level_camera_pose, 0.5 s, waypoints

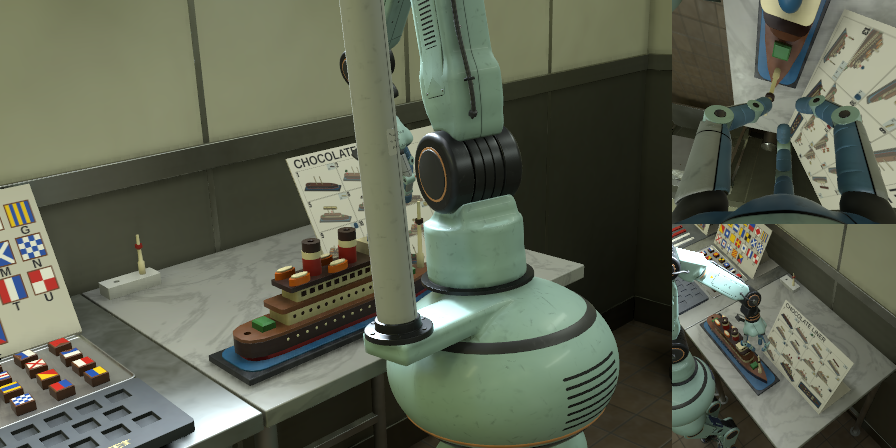R 95 398 1444, 20 97 11, -42 -2 91, 32, tips 0 -24 147, 21 12 146, -21 12 146. Base. Camera 1430, -2 30 95, 100 6 0
R524600611520597511458498591032t500500500i500500500m500500500 B500500500

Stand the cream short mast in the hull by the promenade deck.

R475601613506599514466489593033
